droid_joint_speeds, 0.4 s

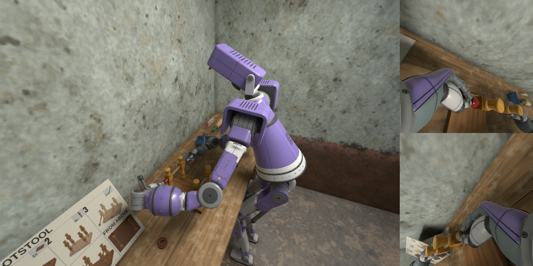R joints 21 9 -37 108 33 -36 91, 400 144 887, 6 100 0, 81 -5 -59, 8, tips 15 35 124, 24 58 126, 6 58 125, -10 41 66. L joints 30 48 11 69 98 -90 21, 414 367 892, -24 -93 -29, -80 2 59, 0, tips 16 -42 123, 23 -53 124, 6 -53 124, -10 -40 65. Torso joints 457. Base. Camera -93 870 1583, 41 -76 -50, -89 -45 -4

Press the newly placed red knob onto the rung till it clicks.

[0.00, -0.01, 0.00, -0.01, -0.01, 0.00, 0.00, 0.92, 0.000, 0.000, 0.000, 0.000, 0.000, 0.000, 0.000, 0.000, 0.000, 0.000, 0.000, 0.000, -0.05, -0.02, 0.01, 0.09, 0.00, 0.03, 0.05, 0.97, -0.004, 0.026, 0.009, 0.004, -0.015, 0.005, 0.003, -0.014, 0.007, 0.000, 0.000, 0.007, 0.000, 0.000, 0.000, 0.000]
